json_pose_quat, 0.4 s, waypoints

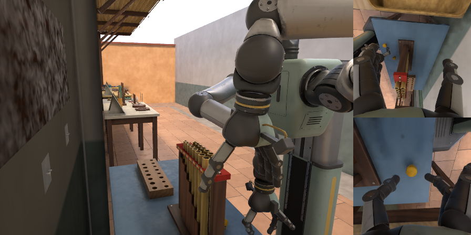R 269 184 63, 0 1 -100, -100 1 0, 51, tips 0 -35 145, 23 100 131, 0 34 146, -23 102 129. L 476 354 356, -1 -17 -99, 100 -1 -1, 126, tips 0 76 145, 23 -74 147, 0 -74 147, -23 -74 147. Base. Camera 728 721 567, -30 -93 -20, -95 31 0
{"right": {"position": [0.269, 0.184, 0.063], "rotation": [0.001, -0.705, 0.709, 0.003], "gripper": 0.051, "thumb": [0.000, -0.035, 0.145], "index": [0.023, 0.100, 0.131], "middle": [0.000, 0.034, 0.146], "ring": [-0.023, 0.102, 0.129]}, "left": {"position": [0.476, 0.354, 0.356], "rotation": [0.055, 0.707, 0.703, -0.064], "gripper": 0.126, "thumb": [0.000, 0.076, 0.145], "index": [0.023, -0.074, 0.147], "middle": [0.000, -0.074, 0.147], "ring": [-0.023, -0.074, 0.147]}, "base": [0.000, 0.000, 0.000]}

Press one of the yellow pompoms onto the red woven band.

{"right": {"position": [0.270, 0.184, 0.039], "rotation": [0.001, -0.707, 0.707, 0.004], "gripper": 0.023, "thumb": [0.000, -0.019, 0.145], "index": [0.023, 0.102, 0.129], "middle": [0.000, 0.019, 0.146]}}
